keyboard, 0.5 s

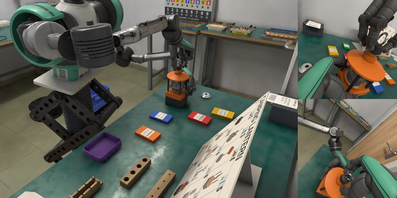R 119 377 891, 0 100 0, 65 0 76, 32, tips 15 23 124, 24 70 125, 6 71 126, -10 40 66, -22 39 59. L 128 501 906, -48 53 -70, -82 0 57, 70, tips 15 -5 125, 23 -90 127, 6 -90 125, -10 -43 56, -22 -42 51. Base. Camera 561, 0 52 86, 100 1 0

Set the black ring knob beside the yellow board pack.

R> w1 e55 L> x15
